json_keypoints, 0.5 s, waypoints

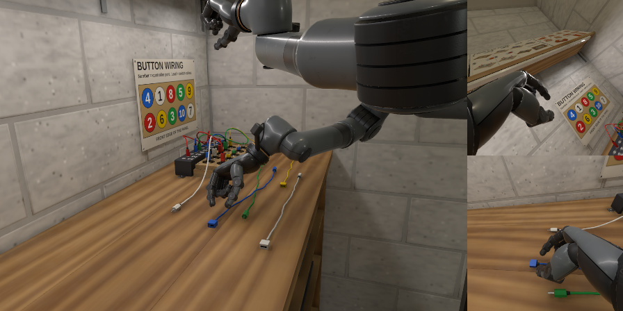R 505 192 907, -6 66 -75, 98 -9 -16, 12, tips 17 26 123, 25 66 125, 6 44 75, -13 40 67. L 542 120 1289, 70 -42 -57, -49 30 -82, 12, tips 16 -27 124, 25 -66 125, 6 -44 75, -13 -40 67. Base. Camera 153 840 1226, 42 -87 -27, -90 -43 -2
{"right": {"points": [511.7, 112.2, 996.6, 488.8, 193.4, 909.7, 520.4, 190.3, 904.4], "thumb": [17.1, 26.4, 123.3], "index": [25.2, 66.1, 125.1], "middle": [5.6, 44.0, 74.9], "ring": [-13.1, 40.3, 67.0]}, "left": {"points": [457.9, 170.4, 1358.5, 534.6, 125.2, 1276.4, 550.3, 115.7, 1302.5], "thumb": [16.4, -26.6, 123.8], "index": [25.3, -66.3, 124.7], "middle": [5.6, -43.8, 74.9], "ring": [-13.1, -40.4, 66.8]}, "base": [0.0, 0.0, 0.000]}

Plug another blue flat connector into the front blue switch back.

{"right": {"points": [522.6, 139.8, 966.6, 495.1, 219.0, 879.3, 526.9, 218.0, 874.3], "thumb": [16.2, 26.9, 123.7], "index": [25.0, 66.3, 125.2], "middle": [5.6, 43.9, 75.6], "ring": [-13.1, 40.3, 67.6]}, "left": {"points": [458.1, 170.5, 1358.3, 534.7, 125.4, 1276.2, 550.6, 115.8, 1302.4], "index": [25.5, -66.3, 124.7], "middle": [5.6, -43.7, 75.5], "ring": [-13.2, -40.6, 66.9]}}
